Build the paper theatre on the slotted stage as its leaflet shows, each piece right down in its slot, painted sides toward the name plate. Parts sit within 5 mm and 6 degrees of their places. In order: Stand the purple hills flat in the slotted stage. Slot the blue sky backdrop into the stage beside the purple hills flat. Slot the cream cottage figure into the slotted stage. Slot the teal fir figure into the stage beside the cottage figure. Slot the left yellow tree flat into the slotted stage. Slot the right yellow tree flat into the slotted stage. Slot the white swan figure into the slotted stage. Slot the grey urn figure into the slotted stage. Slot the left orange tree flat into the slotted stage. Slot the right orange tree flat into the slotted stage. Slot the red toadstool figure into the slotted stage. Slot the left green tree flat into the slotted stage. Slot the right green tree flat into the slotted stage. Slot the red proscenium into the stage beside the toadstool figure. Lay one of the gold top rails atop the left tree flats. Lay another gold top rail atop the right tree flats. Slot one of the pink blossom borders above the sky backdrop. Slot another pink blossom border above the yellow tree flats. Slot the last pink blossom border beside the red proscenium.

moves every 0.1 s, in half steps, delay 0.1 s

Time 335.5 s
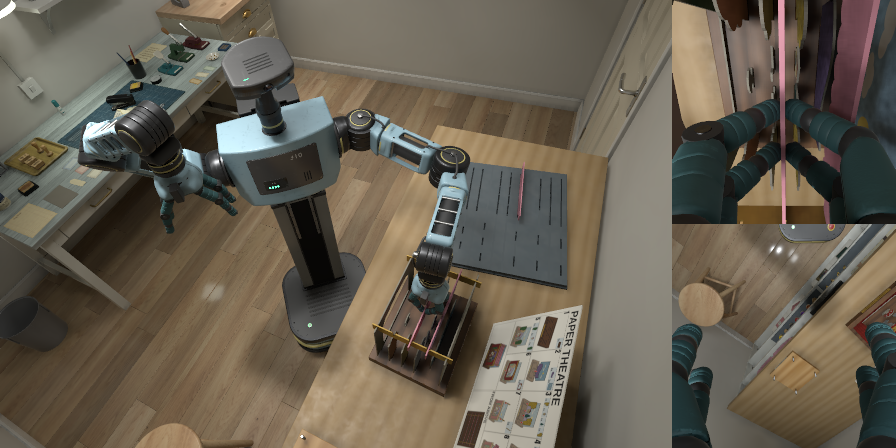C553 R406650376500600500597500524112t519434631i519566631m481566631r481434631e351632413 L525741360499600501586501450000t519507631i519491631m481492631r481507631e546694433

Lt500509500i500492500m500493500r500508500
Lt500507500i500495500r500506500
Lt500504500m500497500
Lr500501500
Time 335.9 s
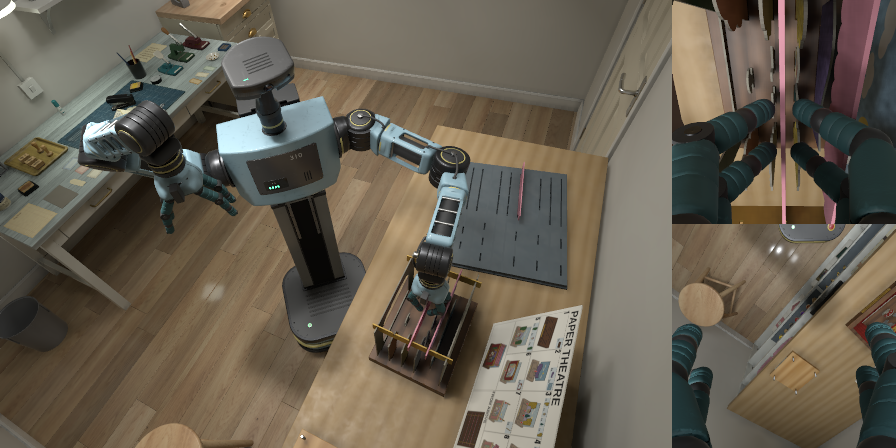C553 R406650376500600500597500524112t519434631i519566631m481566631r481434631e351632413 L525742360499600501587501450014t519515631i519485631m481486631r481514631e546694433

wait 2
L499488502
L499472502
L501450507
L509434515
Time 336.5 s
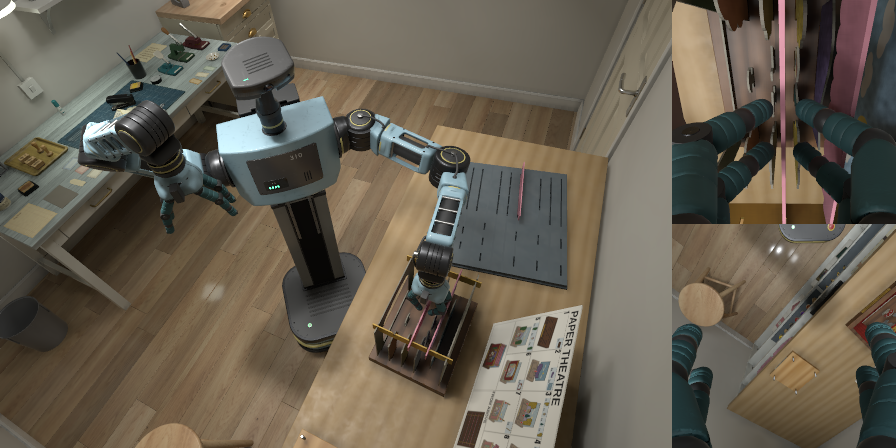C553 R406650376500600500597500524112t519434631i519566631m481566631r481434631e351632413 L525740360499600501587501450015t519516631i519484631m481485631r481515631e546693433

L529426535
L548428558500498500500
L566440581
L579458597500496500500
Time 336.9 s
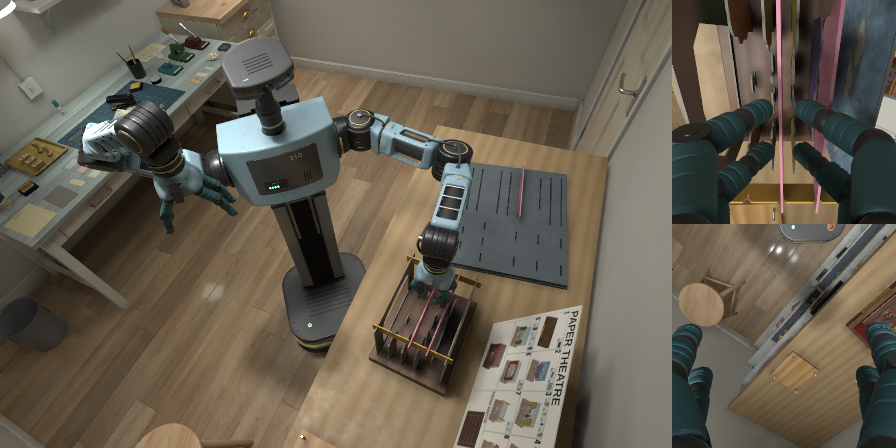C553 R406650375500600500597500524112t519434631i519566631m481566631r481434631e351632413 L529729364500600501587501450015t519516631i519484631m481485631r481515631e549690437

L589478605500496500500
L591498610503494499500
L591512610
L589524611503494499500
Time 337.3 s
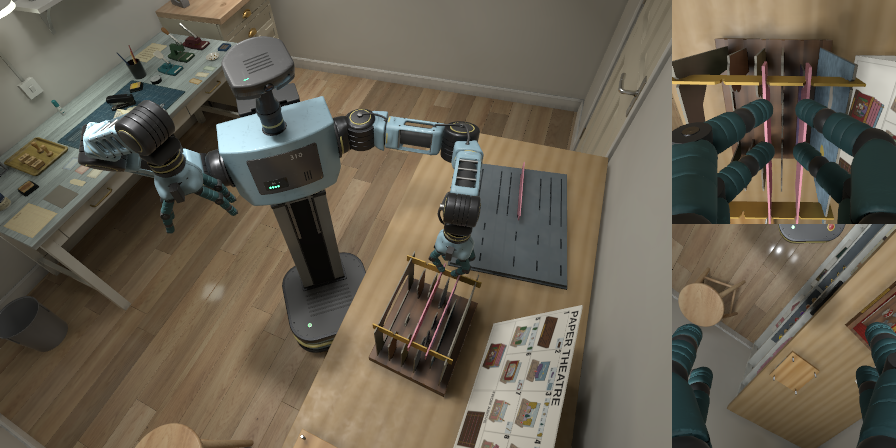C553 R407650376500600500597500524112t519434631i519566631m481566631r481434631e351632413 L543724380500600500588500452015t519516631i519484631m481485631r481515631e556688453

L587530611
L587534611500494500500
L585536610
L585538610500494500500
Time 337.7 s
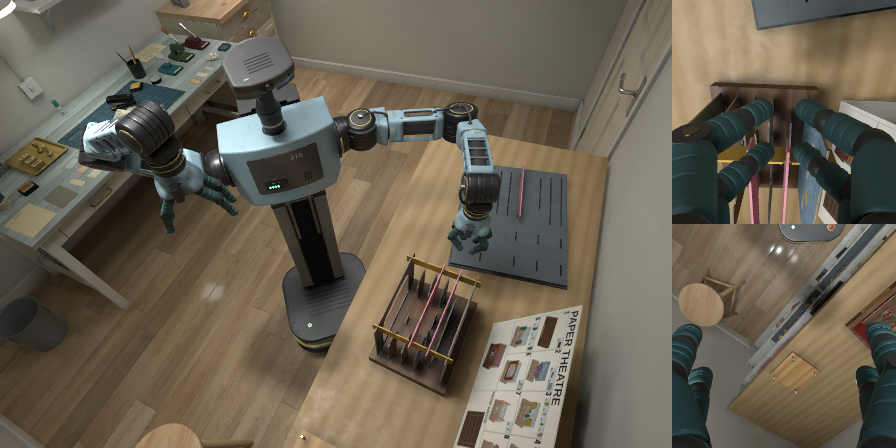C553 R407650376500600500597500524112t519434631i519566631m481566631r481434631e351632413 L557729398500600500589500455015t519516631i519484631m481485631r481515631e559688473

L583540609503494499500
L584540607503494499500e481488589
L584540607501494498500e478492580
L584540607501494498500
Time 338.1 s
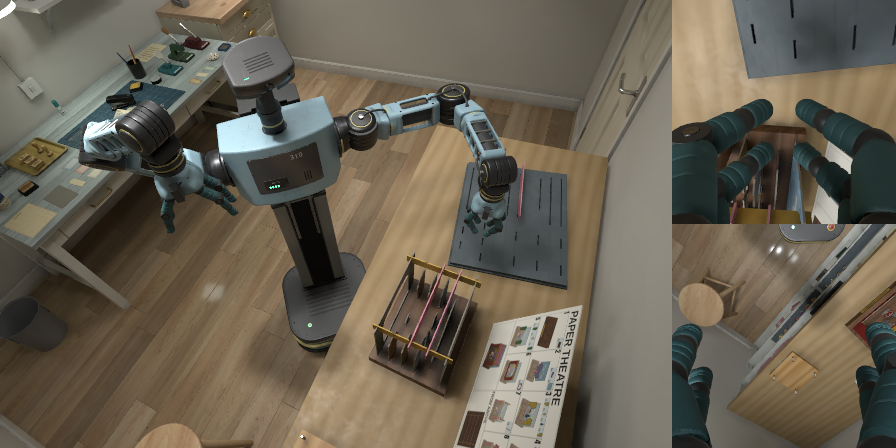C553 R407650376500600500597500524112t519434631i519566631m481566631r481434631e351632413 L572736415500600500591501457015t519516631i519484631m481485631r481515631e557686490

L583540609501494498500
L583542609500494500500
L583542609501494498500
L584544607501494498500
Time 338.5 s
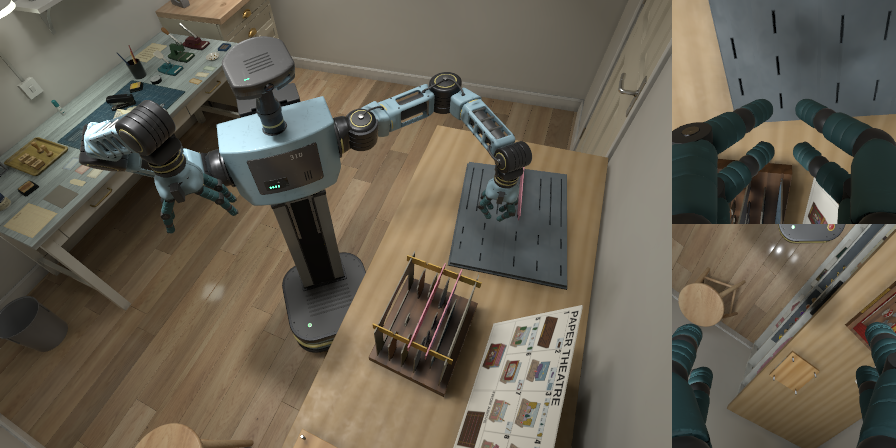C553 R407650376500600500597500524112t519434631i519566631m481566631r481434631e351632413 L586743433499600500592501460015t519516631i519484631m481485631r481515631e553684502

L582544607501494498500e484498530
L582546607501494498500e490506520
L582546607
L582548607501496498500
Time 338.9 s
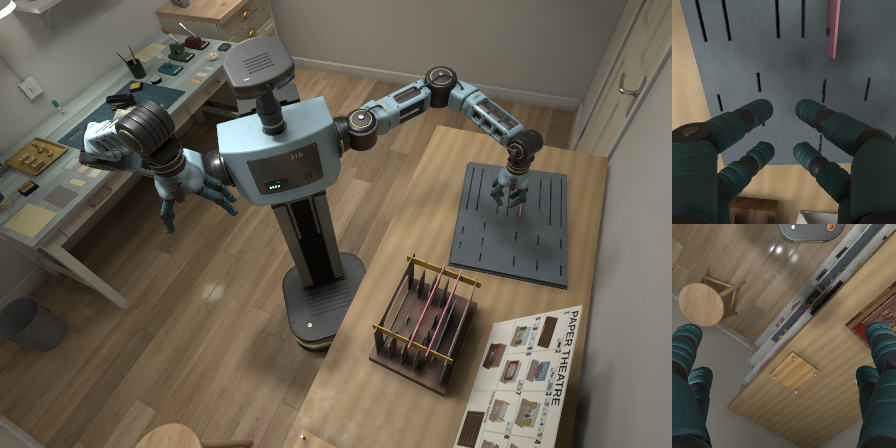C553 R407650376500600500597500524112t519434631i519566631m481566631r481434631e351632413 L600751450499600500593501464015t519516631i519484631m481485631r481515631e550683507

L581550604499496497500
L579552603499496497500
L577554598502496496500
L571554591502496496500
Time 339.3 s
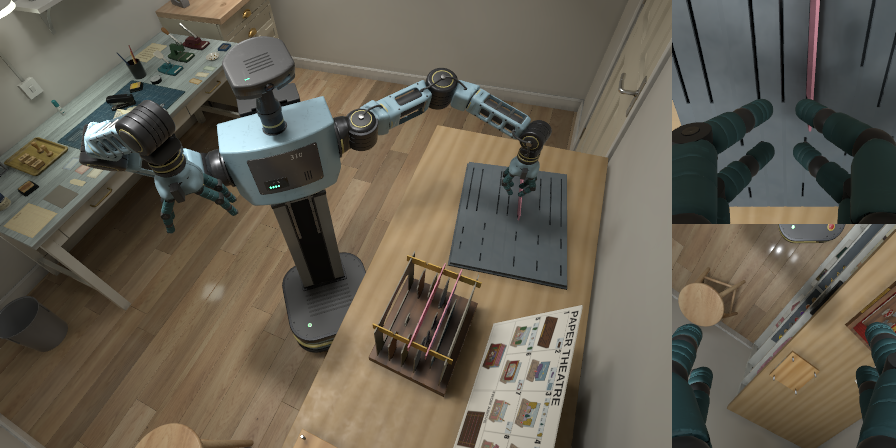C553 R407650376500600500597500524112t519434631i519566631m481566631r481434631e351632413 L614759467499600500594501466015t519516631i519484631m481485631r481515631e551685506

L558554575
L544548557
L529538535
L516528519
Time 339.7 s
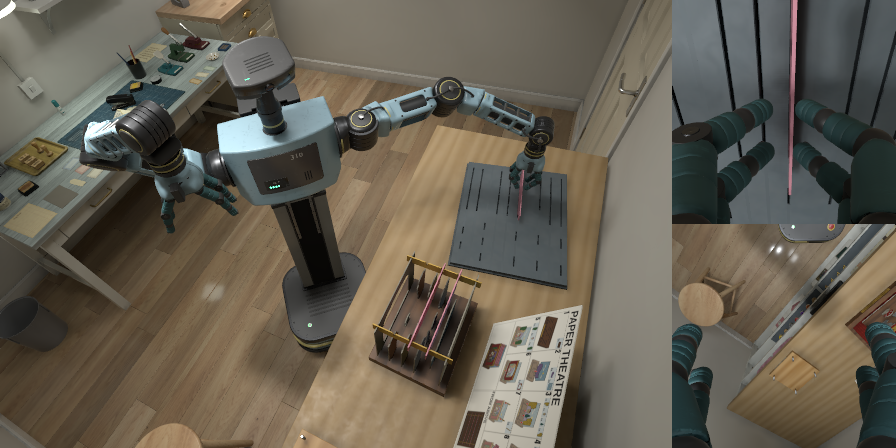C553 R407650376500600500597500524112t519434631i519566631m481566631r481434631e351632413 L624769480499600500594501467015t519516631i519484631m481485631r481515631e554688499

L505516509
L501508503
hold
hold
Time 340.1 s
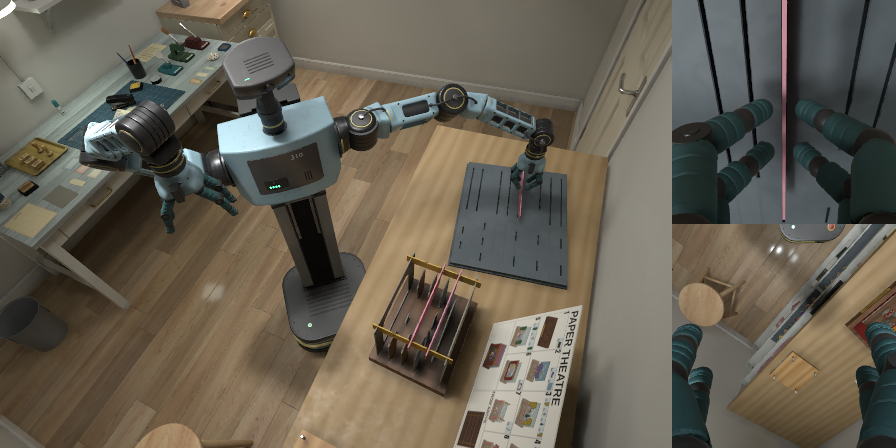C553 R407650376500600500597500524112t519434631i519566631m481566631r481434631e351632413 L626772483500600500594500467015t519516631i519484631m481485631r481515631e556690495

L498498499500498500500
hold
hold
hold
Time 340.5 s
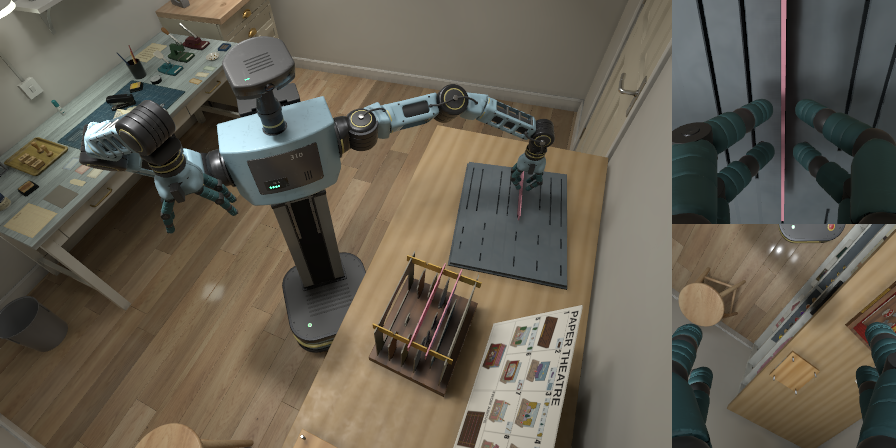C553 R407650376500600500597500524112t519434631i519566631m481566631r481434631e351632413 L627773482500600500595500468015t519516631i519484631m481485631r481515631e556690495

L496510500
L494522500
L494530500
L496530500
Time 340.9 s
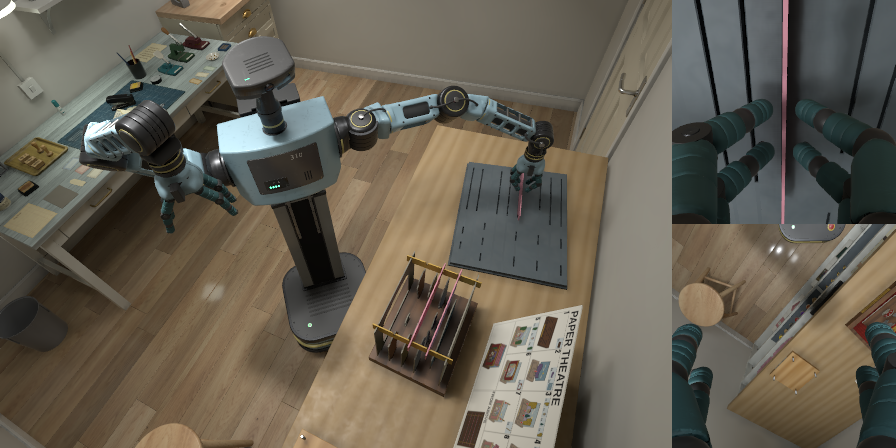C553 R407650376500600500597500524112t519434631i519566631m481566631r481434631e351632413 L626775482500600500595500468015t519516631i519484631m481485631r481515631e556690494

L497522501
hold
hold
hold
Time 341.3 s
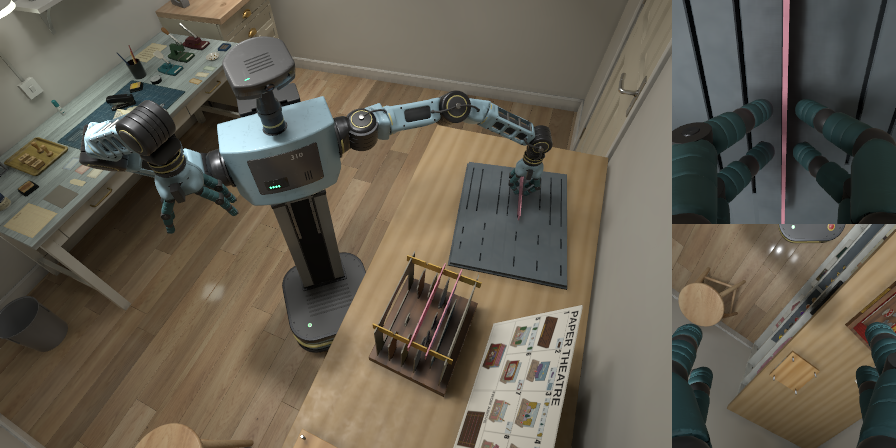C553 R407650376500600500597500524112t519434631i519566631m481566631r481434631e351632413 L626779482500600500595500468015t519516631i519484631m481485631r481515631e557692491

hold
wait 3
L496496500
hold
hold
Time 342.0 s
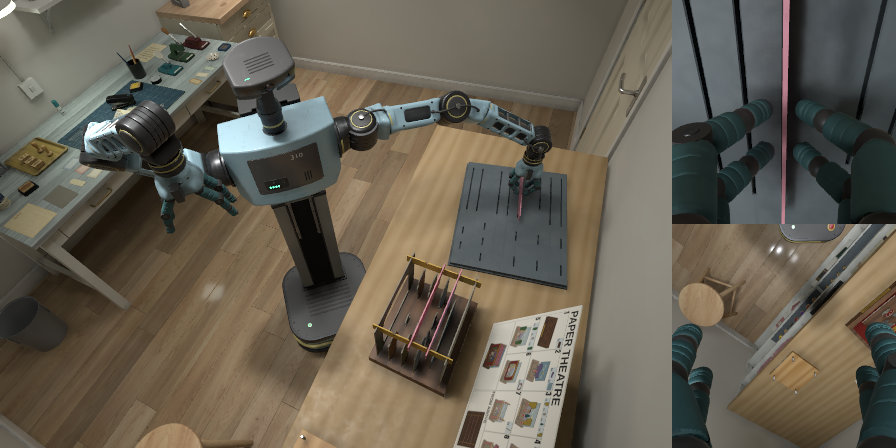C553 R407650376500600500597500524112t519434631i519566631m481566631r481434631e351632413 L626779482500600500595500468015t519516631i519484631m481485631r481515631e557692491

L496498500
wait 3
Lt500495500i500505500m500505500r500496500
hold
Lt500495500m500505500r500496500
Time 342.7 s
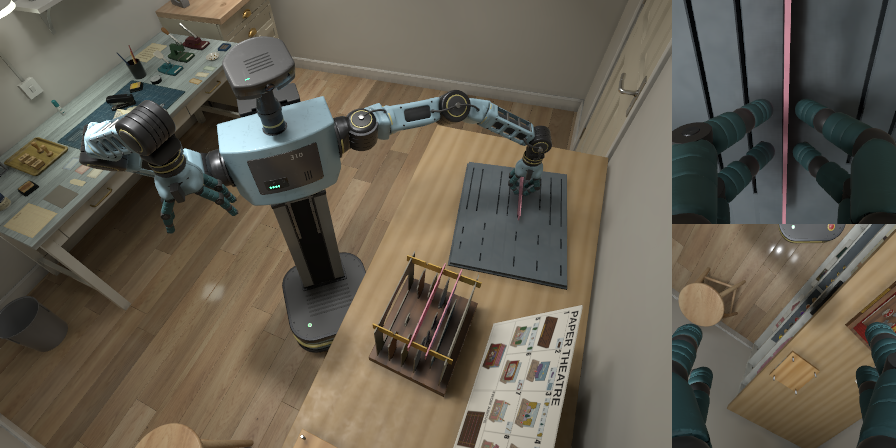C553 R407650376500600500597500524112t519434631i519566631m481566631r481434631e351632413 L626779482500600500595500468013t519515631i519485631m481486631r481515631e557692492

Lt500495500i500505500m500505500r500496500
Lt500495500i500505500m500505500r500496500
Lt500495500i500505500m500505500r500496500
Lt499500500i500505500m500500499r500496500
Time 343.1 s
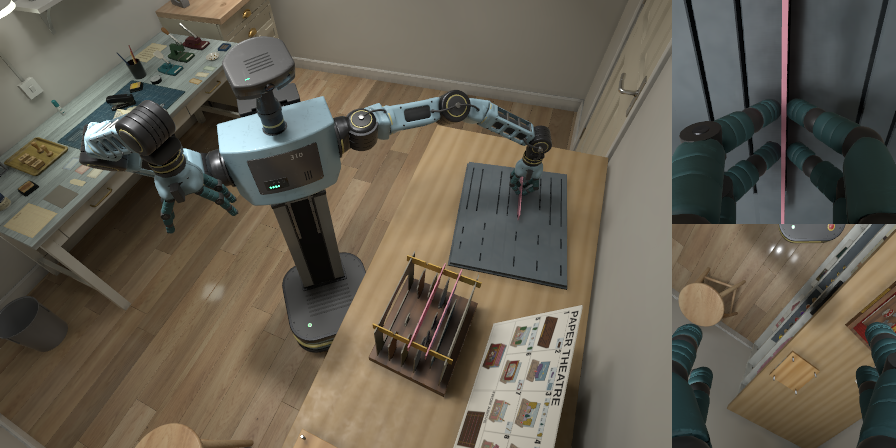C553 R407650376500600500597500524112t519434631i519566631m481566631r481434631e351632413 L626779482500600500595500468001t519508631i519491631m481491631r481510631e557692492

Lt500498499i500501499m500502499r500499500
Lt500493496i500509495m500510495r500492496
Lt500487494i500517491m500518491r500484492
Lt500484492i500523487m500523487r500479488
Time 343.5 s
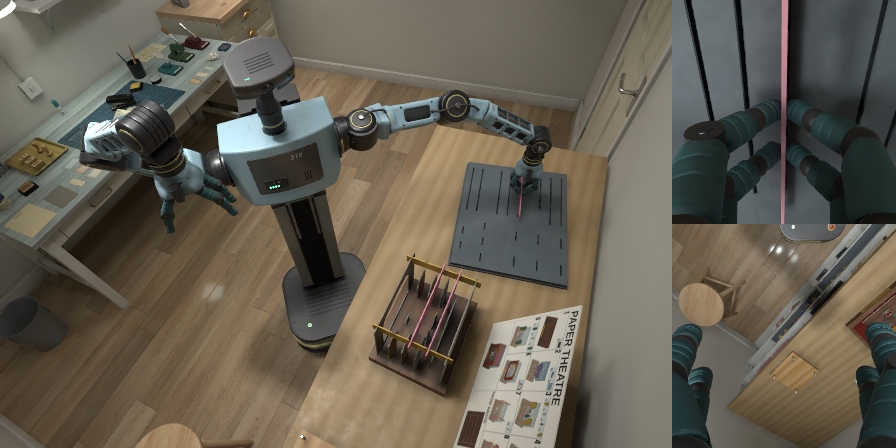C553 R407650376500600500597500524112t519434631i519566631m481566631r481434631e351632413 L626779482500600500595500468000t519507631i519493631m481492631r481508631e557692492

Li500522488
Lm500522488
L496490500
L497484501
L497474501
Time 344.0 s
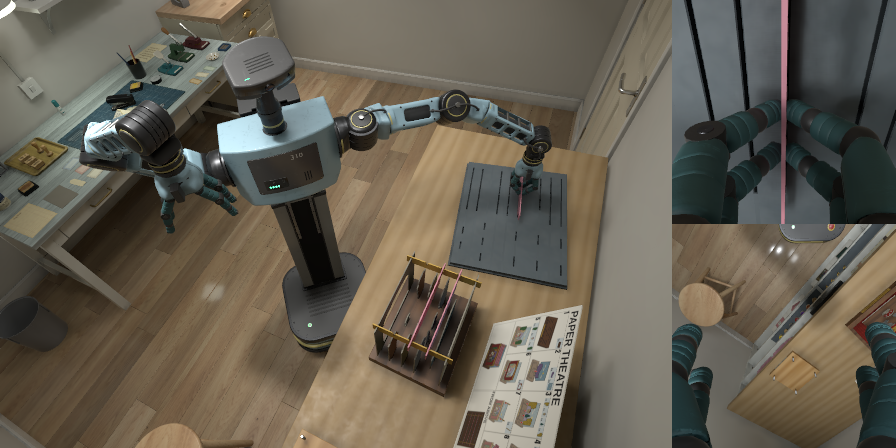C553 R407650376500600500597500524112t519434631i519566631m481566631r481434631e351632413 L626778482500600500595500468000t519507631i519493631m481493631r481507630e557691492

L497468503
L495464502
L497464501
L497474501
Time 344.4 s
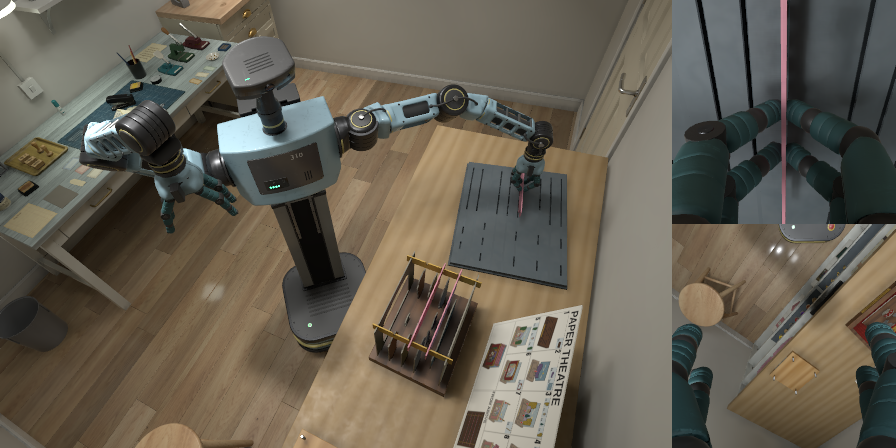C553 R407650376500600500597500524112t519434631i519566631m481566631r481434631e351632413 L626773482500600500595500468000t519506631i519493631m481494631r481507630e556690495

hold
hold
hold
hold
L486490492
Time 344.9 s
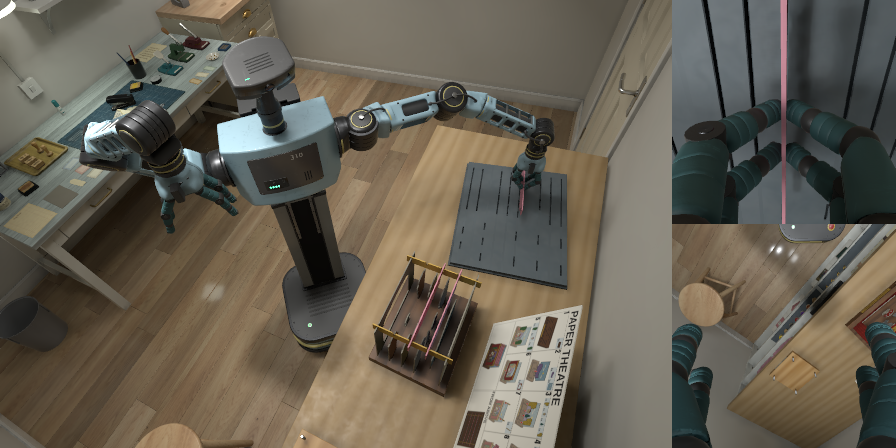C553 R407650376500600500597500524112t519434631i519566631m481566631r481434631e351632413 L626771482500600500595500468000t519506631i519493631m481494631r481507630e555689496

L474482479
L457472461500502500500
L446462448e479482547
L433452432498502499500
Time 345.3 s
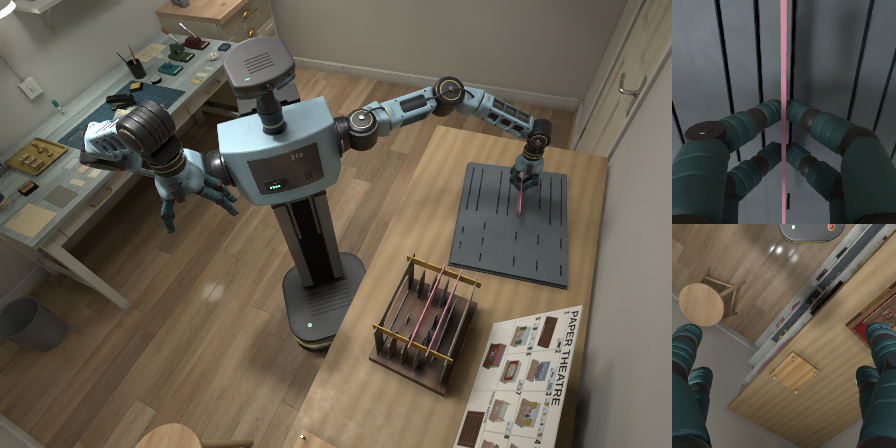C553 R407650376500600500597500524112t519434631i519566631m481566631r481434631e351632413 L622769478500600501595500468000t519506631i519493631m481494631r481507630e554687500

L422444421498504499500
L414438413
L409436409499504502500
L408434407499504502500
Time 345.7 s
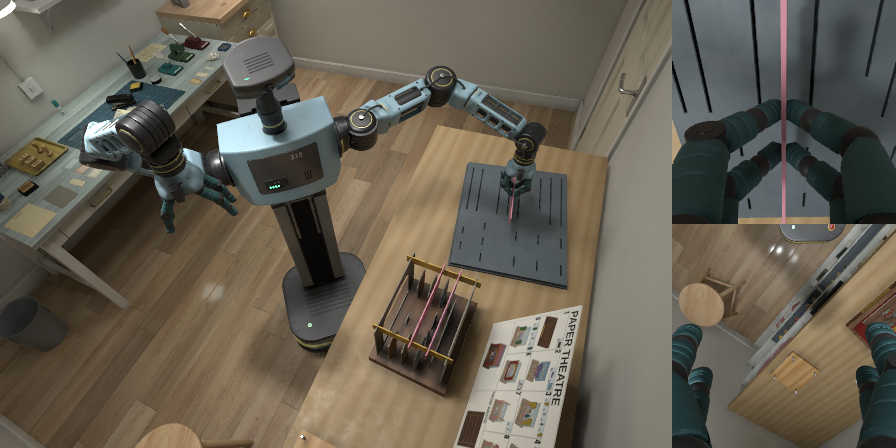C553 R407650376500600500597500524112t519434631i519566631m481566631r481434631e351632413 L610760465501600500594499466000t519506631i519493631m481494631r481507630e550683508

L408434409499504502500e494494509
L408434409499506502500e500500500
L409432409
L409432409499506502500
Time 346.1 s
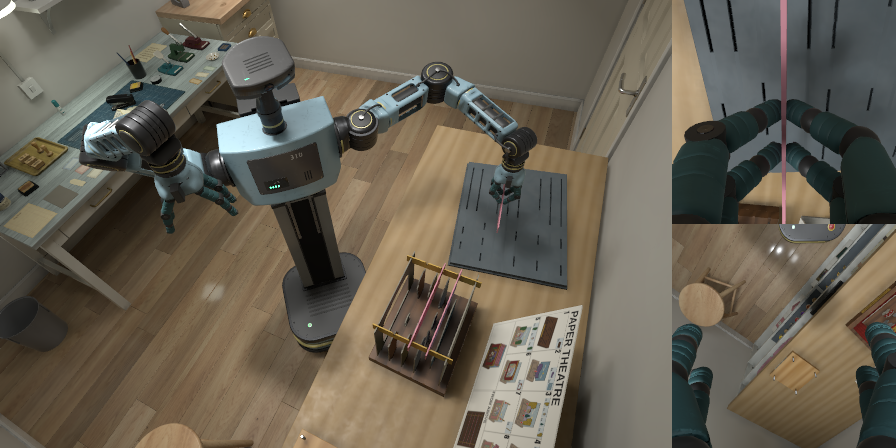C553 R407650376500600500597500524112t519434631i519566631m481566631r481434631e351632413 L595749450501600500593499464000t519506631i519493631m481494631r481507630e548681510

L409430409499506502500
L409430409499506502500
L410430407499506502500
L408432407499506502500
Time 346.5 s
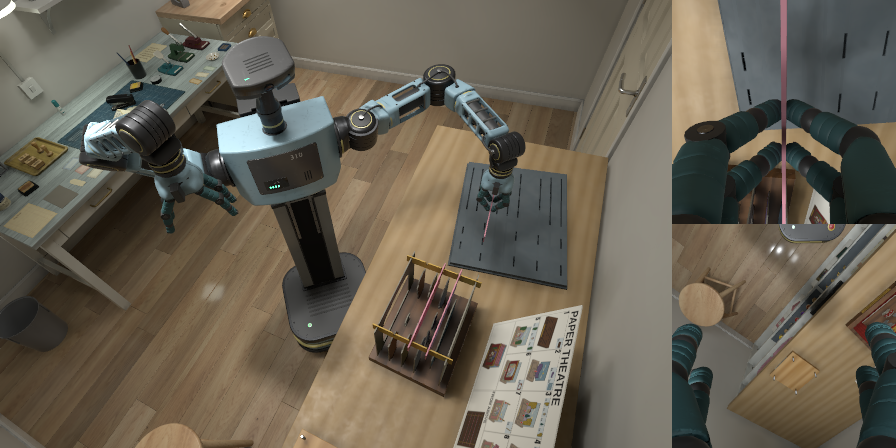C553 R407650376500600500597500524112t519434631i519566631m481566631r481434631e351632413 L581738435502600500592498461000t519506631i519493631m481494631r481507630e550681507

L408434407499506502500
L406440406499506502500
L405446403499506502500
L404452403499506502500
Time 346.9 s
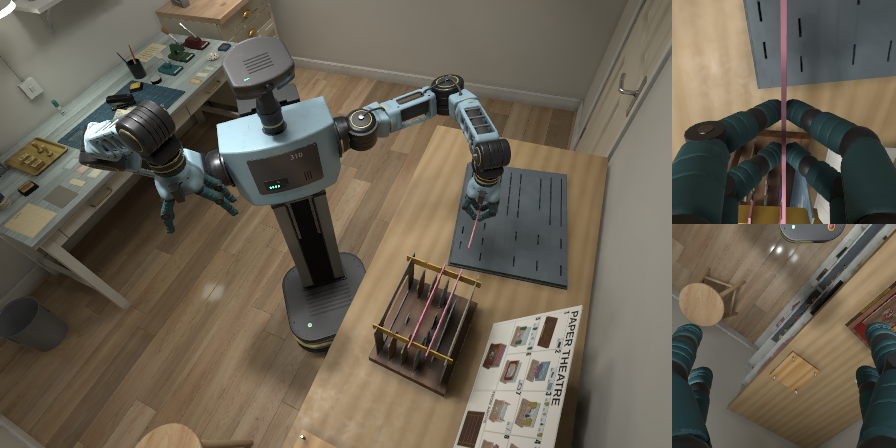C553 R407650376500600500597500524112t519434631i519566631m481566631r481434631e351632413 L566728420502600500591498458000t519506631i519493631m481494631r481507630e555683497

L402458402
L400464401500506500500
L400470401e506516373
L398476400498506499500e496510371
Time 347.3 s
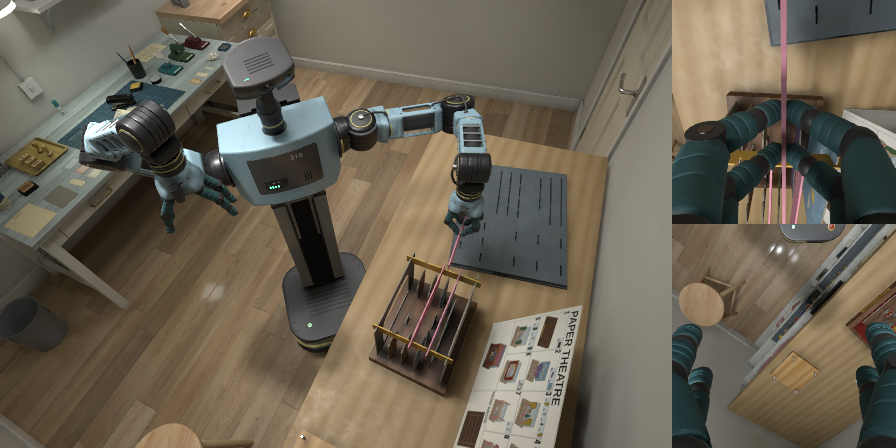C553 R407650376500600500597500524112t519434631i519566631m481566631r481434631e351632413 L551721403502600500589499455000t519506631i519493631m481494631r481507630e559687479

L399482398e486508374
L399488398497504501500e476506374
L396494400497504501500t500486493m500521489r500479488e468496377
Re501502498 L398504400e459488384
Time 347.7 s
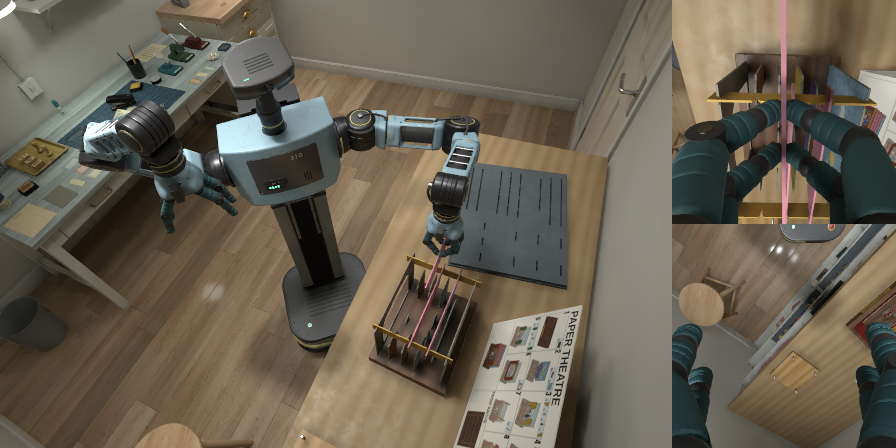C553 R407650376500600500597500524112t519434631i519566631m481566631r481434631e351632413 L535719386501600500588499453000t519506631i519493631m481494631r481507630e557689457

L401514404498504499500e451488392
L412528415498504499500
L427540429
L450554452
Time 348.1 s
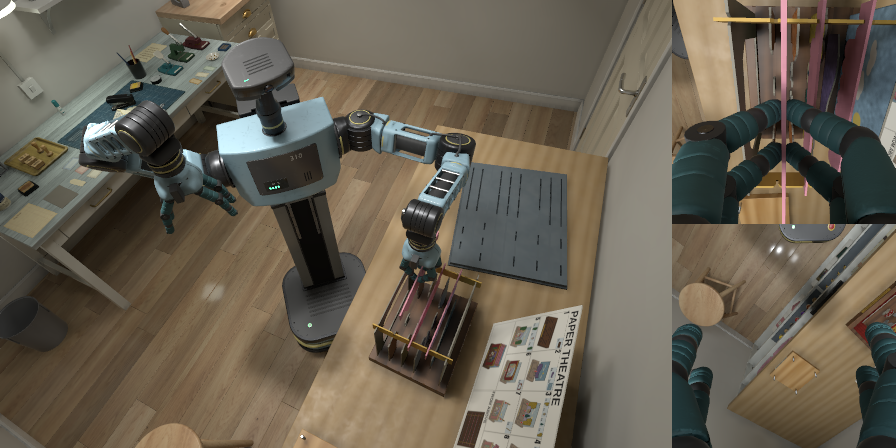C553 R406650375500600500597500524112t519434631i519566631m481566631r481434631e351632413 L519721371502600500587499451000t519507631i519493631m481494631r481507630e550687439

L474562474
L489556491
L498544499
L499526502
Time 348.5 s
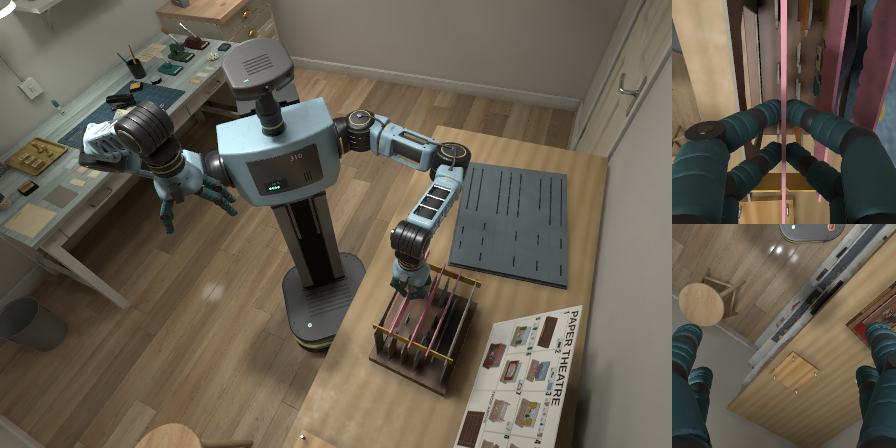C553 R406650376500600500597500524112t519434631i519566631m481566631r481434631e351632413 L514731366502600500587498451000t519507631i519493631m481494631r481507630e546690433

hold
hold
hold
hold
hold
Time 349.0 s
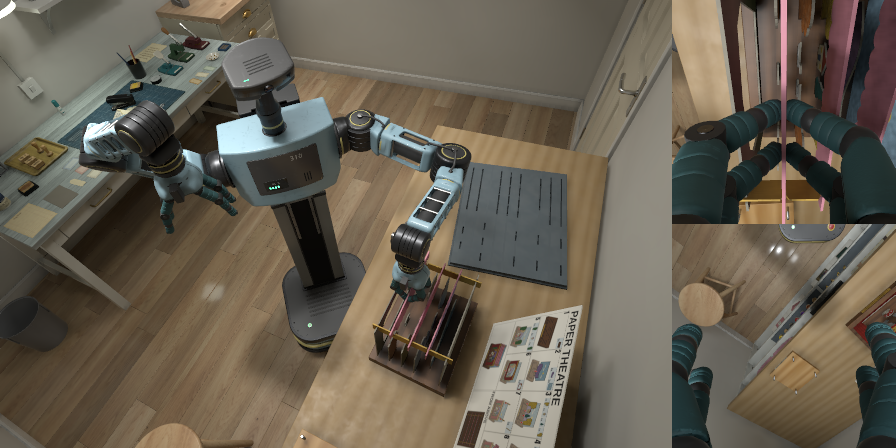C553 R406650376500600500597500524112t519434631i519566631m481566631r481434631e351633413 L514733366502600499587498451000t519507631i519493631m481494631r481507630e547692434

hold
hold
L501498503
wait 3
L501502503
L503506503
L503512503
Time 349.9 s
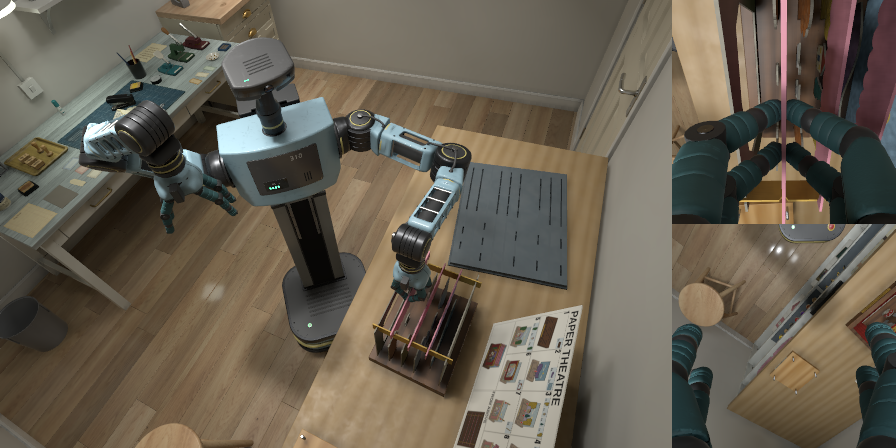C553 R406650376500600500597500524112t519434631i519566631m481566631r481434631e351632413 L515733366502600499587498451000t519507631i519493631m481494631r481507630e547692434

L500516504
L498518504
L498518504
L499516502500502500500
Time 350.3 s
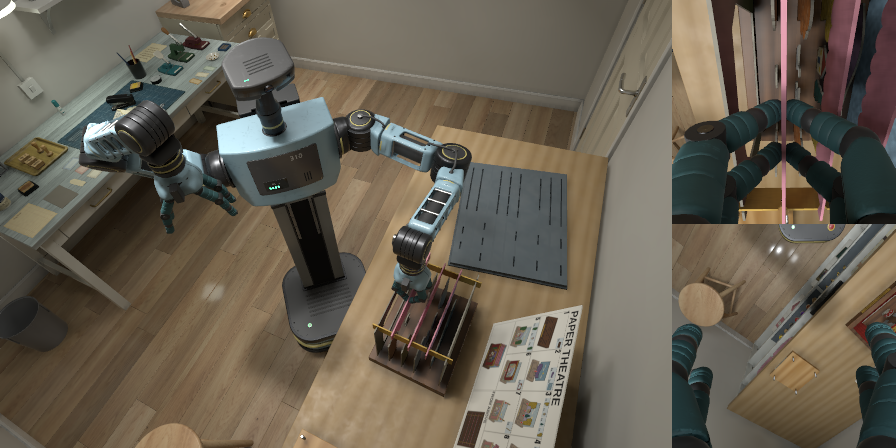C553 R406650376500600500597500524112t519434631i519566631m481566631r481434631e351633413 L515736366502600499587498451000t519507631i519493631m481494631r481507630e547693435

L499516502
L499516502
L499516502
L499516502
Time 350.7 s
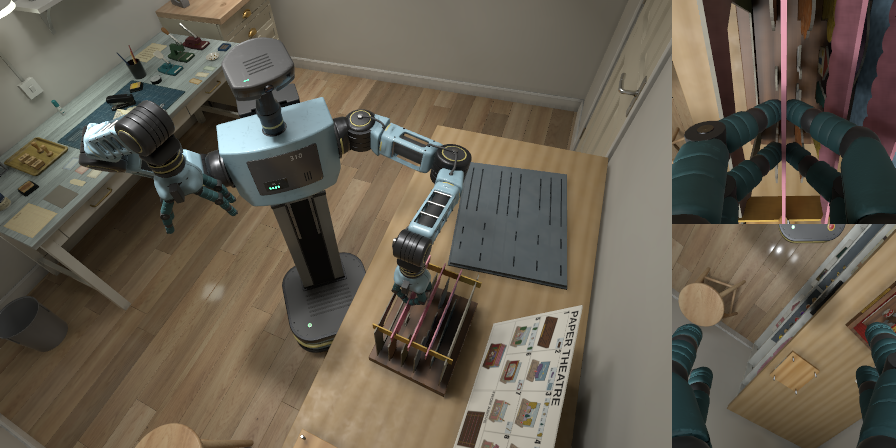C553 R406650376500600500597500524112t519434631i519566631m481566631r481434631e351633413 L515739366501600500587498450000t519507631i519493631m481494631r481507630e547694435

L499516502
hold
hold
hold
